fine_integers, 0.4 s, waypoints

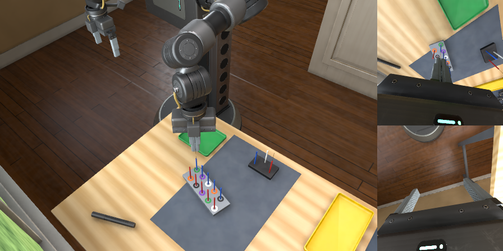R 492 84 194, 0 0 -100, 0 100 0, 110. L 553 603 132, 8 8 -99, -73 68 0, 0. Camera 901 1006 812, -42 -52 -74, -73 68 -5
49185,8407,19411,-10,-31413,8,11000,55257,60302,13248,-12135,27860,683,6

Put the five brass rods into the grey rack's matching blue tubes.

49223,8405,19445,-11,-31410,7,11000,55277,60284,12048,-12073,27725,745,376
